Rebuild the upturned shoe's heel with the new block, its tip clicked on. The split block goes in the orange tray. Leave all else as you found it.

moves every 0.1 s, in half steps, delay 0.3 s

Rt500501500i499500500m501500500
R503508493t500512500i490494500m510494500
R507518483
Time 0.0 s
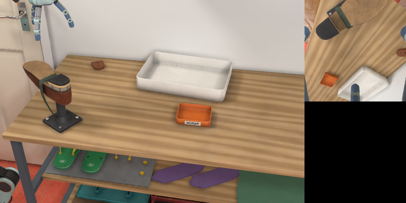C534 R407638573500600500520500598142t500418647i571541647m429541647e320585570

R513534466t500511499i491495499m509495499
R519550450t500507499i491495499m509495499
R523564438t500506500i490495500m510495500
R527570430t500505500i490494500m510494500
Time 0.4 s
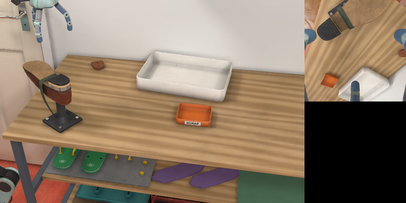C534 R408640570500600500520500598126t500429647i561535647m439535647e321585569

R524568437t500506500i489494500m511494500
R518562449t500507500i490494500m510494500
R512550468t500508500i490494500m510494500
R505536487t500508500i496497500m504497500
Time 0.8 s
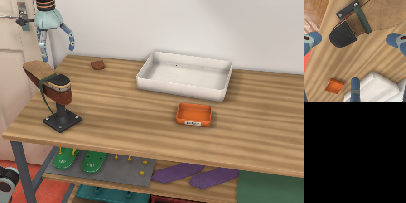C534 R413654556499600501520500598104t500437647i551530647m449530647e326587566

R502524496t500508500i496497500m504497500
R499514498t500509500
R500508500t500498500i498499500m502499500
Rt500506499i488493498m512493498
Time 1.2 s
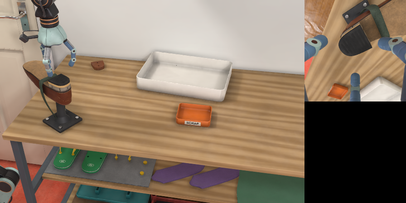C534 R415664551500600500520500598084t500446646i541524647m459524647e330590564

Rt500504500i499500500m501500500
Rt500510499i492495498m509495498
Rt500501501i501501501m499501501
R502512499t500505501i496498501m504498501
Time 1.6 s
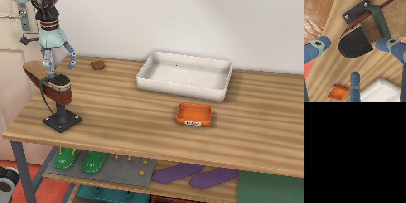C534 R415666551500600500520500598070t500451646i535520646m465520646e330590564

R504530499t500504500i497499501m503499501
R506546501t500505500i496498500m504498500
R503554501t500506500i496497500m504497500
R502550499i496497500m504497500
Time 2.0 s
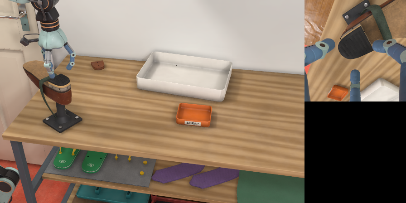C534 R415668550500600500520500598063t500457647i533519647m467519647e330590564

R500536500t500505500i496498500m504497500
R499530498t500504499i494497499m505496499
R501514497t500507498i490495497m511492496
Rt500508498i489494497m512491496
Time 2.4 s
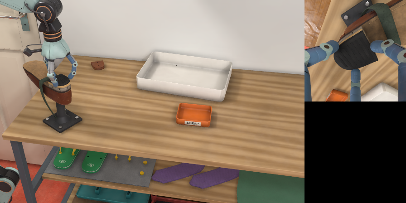C534 R416677551500600500520500598057t500462647i531517647m469519647e333591564

Rt500508498i488494496m513490496
Rt500509498i487494496m514490495
Rt500510498i486493496m515489495
Rt500511497i485493495m516488494
Rt500512497i484492495m517488494
Rt500513496i483491494m518487493
Ri482491493m519486492
Rt500514496i480490493m520486492
Rt500515495i479490492m521485491
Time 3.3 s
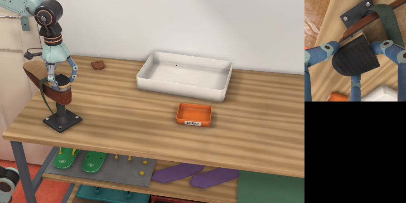C534 R416680551500600500520500598054t500464646i529517646m470519646e333592563

Rt500516495m522484490
R502502499
R502500499i478489492m522485491
R502496499
R502494499
R502490499
R501486497
R500474500
R501458504
R505460525
R511470558500502500500i481491492m521483491
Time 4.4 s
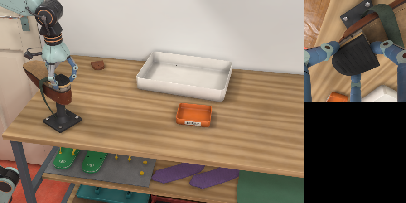C534 R416679551499600500520500598054t500464646i529518647m470519646e333592563

R516476591500506500500i484492494
R520486613502510499500i487494495m519480491
R523496625502516499500t500518495i490495496
R523506628502518499500i493496497m518478490
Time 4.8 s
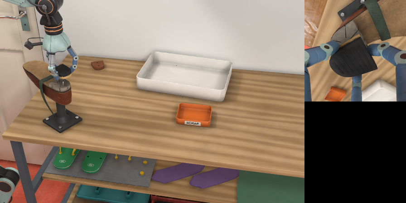C534 R417671557500600500520500598051t500463646i523515645m471521646e332591565

R523516628503520498500
R522524623503520498500m517476490
R524534622503520498500
R524544622503520498500i494497498m517476490
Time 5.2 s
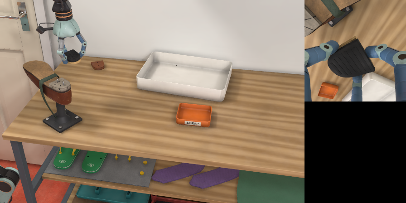C534 R422670583500600500531500595049t500462646i520514644m471521646e336593573

R521550619503520498500
R521556614503520498500i496497499m517476490
R521560614503520498500
R521564614503522498500t499519494i497498499
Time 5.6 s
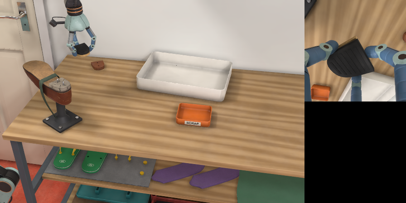C534 R427677609502600501545499589049t500462647i520514644m470520646e344599583

R521564612503520498500
R521564612503518498500
R519560606503516498500t499520494i498498499
R518552592503510498500
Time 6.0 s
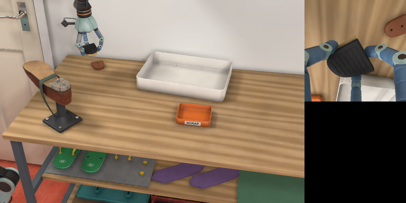C534 R431689634503600501558497581050t500462647i520514644m470520646e352611596

R514540570
R511528548502502499500
R506518530
R504510517t499520494i499498500
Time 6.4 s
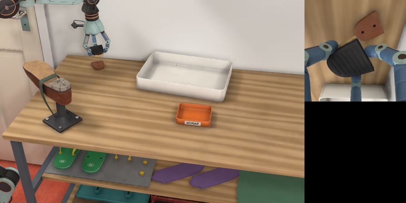C534 R435702657504600502567496574050t500461647i520514644m470519646e359629610

R503506508
R502502503
hold
hold
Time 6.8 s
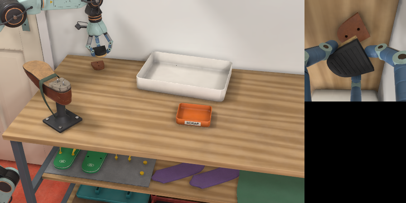C534 R437706664504600502568495574050t500461647i521513645m470519646e361639616

R498502501
R495512503498500501500
R489526505495502503500
R486540507492502503500
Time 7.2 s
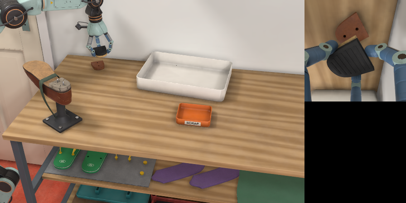C534 R437707665504600503568495574050t500461647i521513645m470519646e361640616

R484546509491502504500
R486546507493502505500
R492538506495500503500
R497528502498500501500
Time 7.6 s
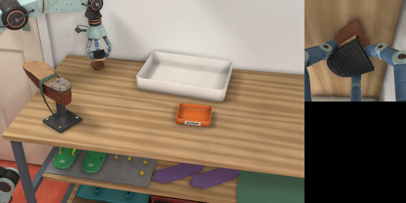C534 R434713666502600499568499573050t500461647i521513645m470519646e361642618

R500522500
R499516498
R500512500t499520494i500498500
R500508500
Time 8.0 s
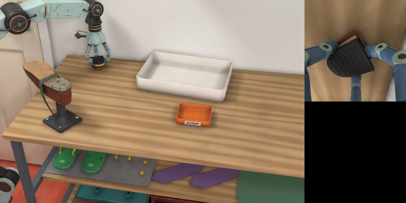C534 R433721667500600496569503573050t500461647i521513645m470519646e361648620

hold
hold
R500502500t499515496m516485493
R500498500t500505499i500499500m505494499
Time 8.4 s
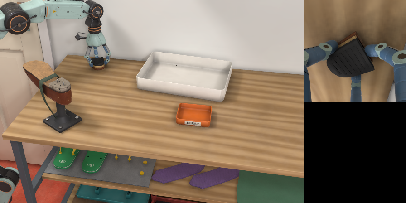C534 R433722667501600496569503573050t500462647i521513645m470520646e362648620

R500496500t500499500i501501500m499500500
R500490500t500497500i502502500m496500500
R500474500t500495500i504503500m495501500
R501458497t500488500i517509501m489504500
R498438480500498500500i516509501m490503500
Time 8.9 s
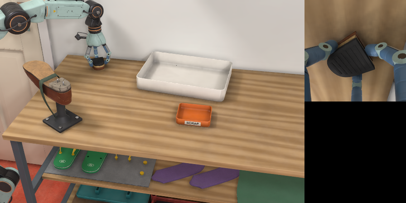C534 R433722667500600496569503573052t500460647i522513646m470521647e362648620

R494424460t500497500i513507501m494502500
R490422429500494500500t500503500m498500500
R486428405501488502500i503501500
R484432392501484502500i502501500
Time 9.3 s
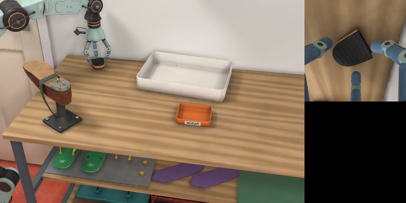C534 R433713665501600496568503573074t500450647i534520646m461524647e361642618

R483436388499482503500
R483440388499482503500
R483442388501482502500
R484442385501480502500
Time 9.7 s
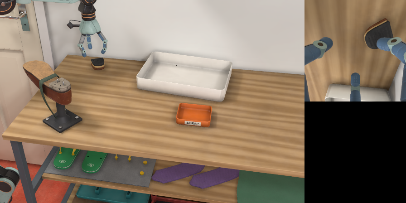C534 R430697647501600497562502578078t500453647i540523647m459524647e355619605

R485444387498480501500
R484446385498480501500
R483452383499480503500
R485458379501480502500
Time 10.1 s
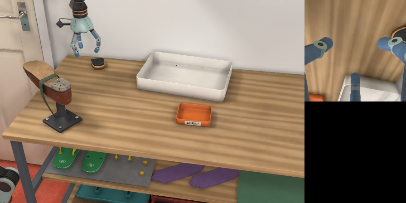C534 R426685622501600499551501586078t500453647i541524647m459524647e347604590

R485464379501482502500
R484468378498482501500
R482474376498482501500
R482484376500484500500
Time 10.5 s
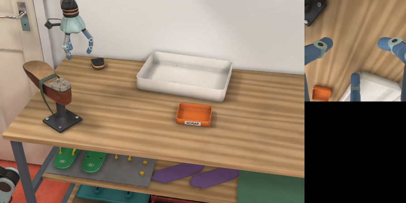C534 R422674597501600499537500593078t500453647i541524647m459524647e339595578

R482490376500486500500
R485500391498490501500
R489508413498494501500
R492520447
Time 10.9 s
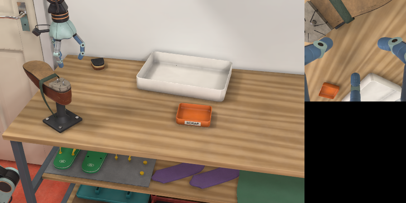C534 R419669570501600500525499597078t500453647i541524647m459524647e332591569

R497526478
R501518494
hold
hold
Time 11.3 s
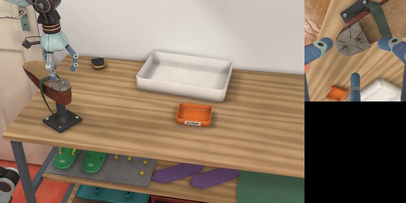C534 R416670551500600501520499598078t500453647i541524647m459524647e331590564

hold
R500512500t500505500i496497500m504497500
R499524498
R499532498t500505500i496497500m504497500
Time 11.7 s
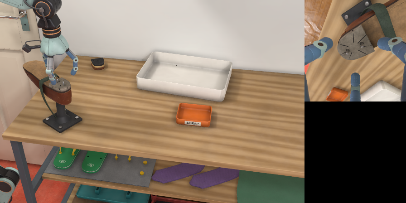C534 R416672551500600500520500598078t500453647i541524647m459524647e332591564

R500534500t500506500i495498500m504497500
R500528500t500506500i495498500m505498500
R500520500t500506500i495498500m505498500
Rt500506500i495497500m505498500
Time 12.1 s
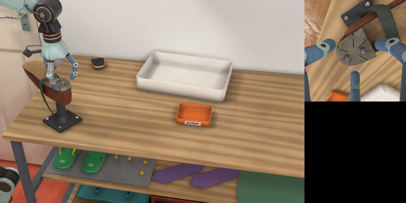C534 R416678550500600500520500598069t500458647i537521647m463521647e332591564

Rt500506500i495497500m505497500
Rt500501500i495497500m500499500
Rt500504499i496497499m504497499
Rt500508497i492495497m509494497
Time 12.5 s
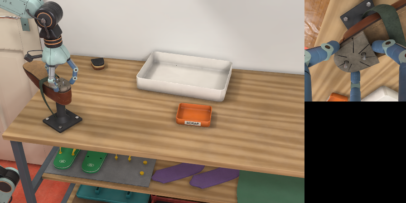C534 R416681550500600500520500598058t500464647i532519647m467520647e333592563

Rt500511496i489493496m513492496
hold
Rt500510497
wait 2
R500486500
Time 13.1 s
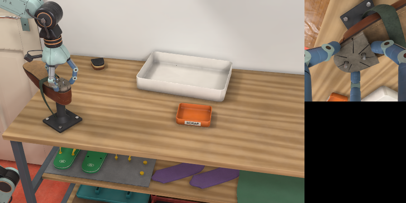C534 R416681550500600500520500598056t500465646i531518647m468519647e333592563

R500474500
R498466501
R501466504
R505468518500502500500
R511472536500504500500
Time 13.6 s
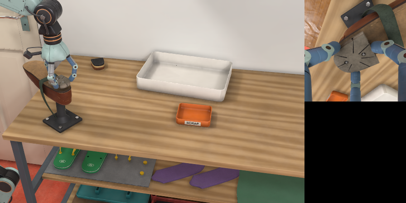C534 R416678550500600500520500598056t500465646i531518647m468519647e333591563

R519484567502510499500
R528496593502518496500
R533502611504528495500
R533504618505538494500
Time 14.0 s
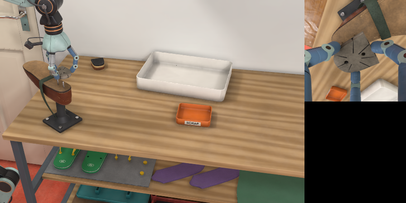C534 R417671556501600500522500598056t500465646i531518647m468519647e332591565

R534508620509544492500
R535510621510546490500
R536512619510546493500
R534514620510544493500
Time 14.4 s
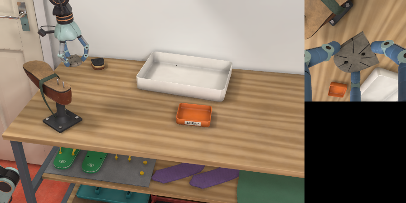C534 R425671580505600502544496590056t500465646i531518647m468519647e335593571

R536516619512544492500
R536518619514544493500i489494497
R535520617514544493500
R534522620514544493500
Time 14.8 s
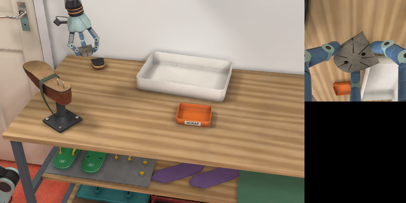C534 R432674606511599505571488569056t500465646i531518647m468519647e341597579

R536520619514542495500
R535520617514538495500
R533520604511528495500
R528518590508518497500
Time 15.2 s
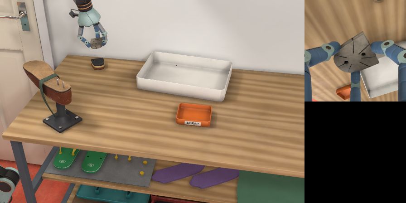C534 R440679632518598509589479541056t500465646i530518647m468519647e348605590

R521512566
R512508543502502499500
R506504520
hold
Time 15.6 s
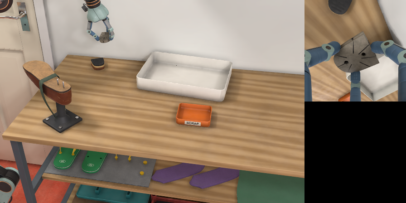C534 R446682654522597512594476523056t500465646i530518647m468519647e356619603

R502500499502500499500
hold
Rt500509498m512491497
hold
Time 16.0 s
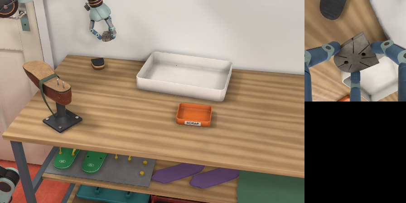C534 R448683658522597512594476522056t500465646i530518647m468519647e358625607

B500498500
B501494500
B502490500
B502486500
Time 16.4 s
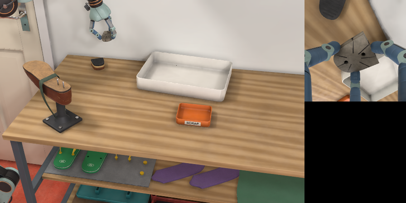C534 R448683658523597512594475522056t500465647i530518647m467519647e358624607

B503482500
B503479500
B504476500
B504473500
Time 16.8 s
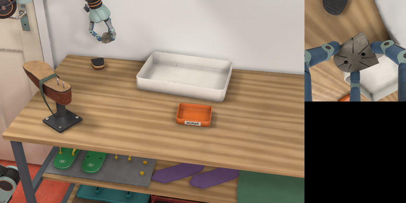C534 R448683653522597512594475522056t500465647i530518647m467519647e358624603

B505470500
B505467500
B505465500
B506463500
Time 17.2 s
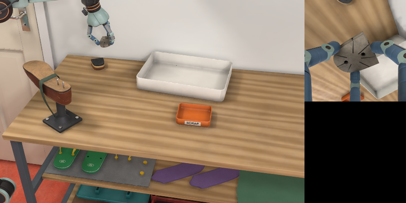C534 R447683642522597512594475522056t500465647i530518647m467519647e357624593

B506462500
B506461500
B506461500
B506461500
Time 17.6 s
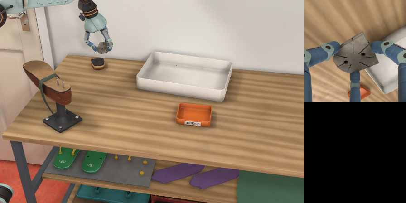C534 R446683626523597512594475522056t500465647i530518647m467519647e356624578

B506463500
B506463500
B505465500
B505466501
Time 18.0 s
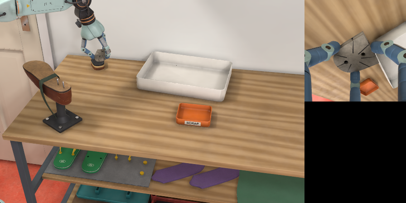C534 R445683609523597512594475522056t500465647i530518647m467519647e355624561

B505469501
B505471500
B504474499
B504477500
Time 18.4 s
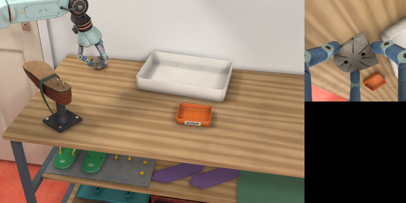C534 R444683594523597513594475522056t500465647i530518647m467519647e355624545

B503480500
B502484500
Ri491493497m513492496 B502488500
B501492500
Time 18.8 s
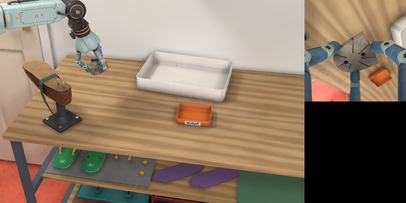C534 R444683583523597513594475522056t500465647i530518647m467519647e354624533

hold
B504499500
B512500500
B522499500
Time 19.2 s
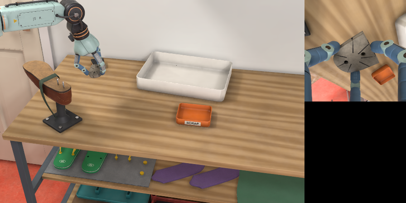C534 R444683578522597513594475522056t500465647i531517647m468519647e354624528

B532498500
B541498501
B550497501
R503502501 B556497500
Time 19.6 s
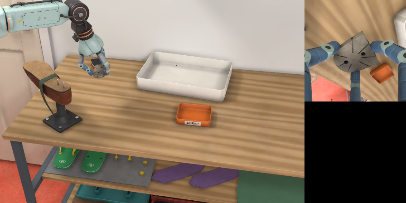C534 R450683577523597512594475522056t500465647i531517647m468519647e358624527

Ri490495497 B562496500
B565496500
B567497500
B567497500
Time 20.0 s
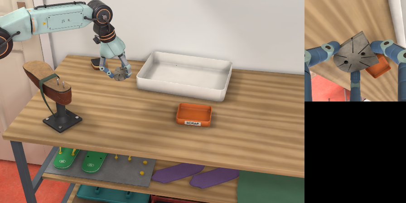C534 R472683571523597512594475522056t500465647i531517647m468519647e378624521

B567496501
B564496501
B560497500
B554497500
